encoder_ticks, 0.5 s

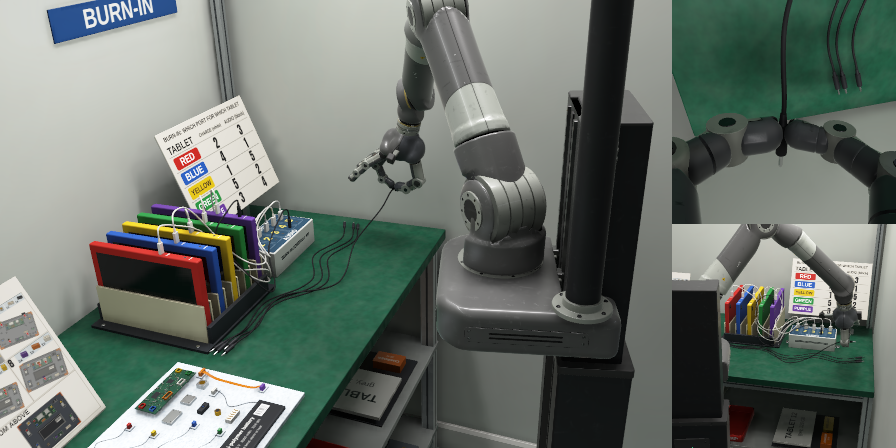R joints 58 35 -15 99 20 42 -87, 317 -580 166, 23 -19 -95, 92 -27 28, 1, tips 0 -13 158, 30 108 169, 0 11 160, -30 115 165. Torso joints 784. Base. Camera 108 1139 854, 19 -89 -41, -98 -19 -6
2711,2442,1873,3177,2279,2522,1060,1,0,-13,158,30,108,169,0,11,160,-30,115,165,784,0,0,2048

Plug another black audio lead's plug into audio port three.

2679,2229,1782,3301,2166,2634,1167,0,0,-1,150,30,104,171,0,-10,147,-30,109,169,784,0,0,2048
